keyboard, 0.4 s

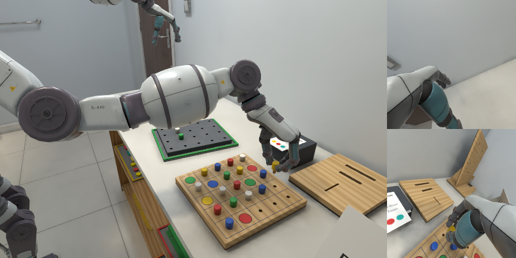R 218 405 561, 0 100 1, 78 1 -63, 9, tips 22 44 152, 33 72 154, 9 74 154. L -139 172 1278, 0 100 0, -77 0 -64, 119, tips 22 14 152, 30 -130 154, 6 -130 154. Camera 512, -1 47 88, 100 3 0

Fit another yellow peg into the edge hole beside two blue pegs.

R> d4 f13 s6 x9 middle 0 -1 0
